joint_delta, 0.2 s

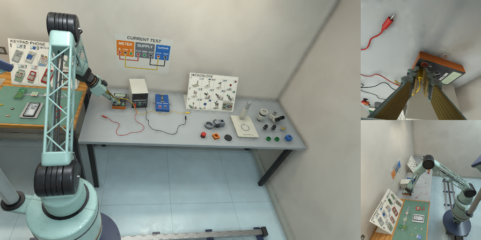R joints -16 49 105 -68 39 139, 865 33 784, 29 -53 -80, 89 45 2, 11. Torso joints 37. Base. Camera -419 -396 1940, 73 -5 -69, 10 -98 17

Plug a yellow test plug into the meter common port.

R501499499504499495515 B500500500
